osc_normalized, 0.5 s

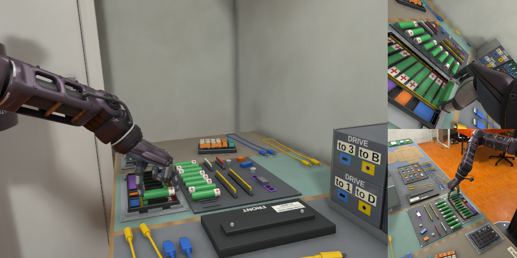R 502 -236 41, 0 0 -100, 99 11 0, 41, tips 13 4 105, 13 78 107, 5 38 53, -8 34 48, -18 35 43. Base. Camera 512 -794 290, 12 97 -22, 99 -14 -5

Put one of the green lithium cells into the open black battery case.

[-0.006, 0.000, -0.023, 0.006, -0.061, 0.000, 0.37, 0.001, 0.009, 0.002, 0.000, 0.000, 0.000, 0.000, 0.000, 0.000, 0.000, 0.006, -0.005, 0.000, 0.000, 0.000, 0.000, 0.000, 0.000]
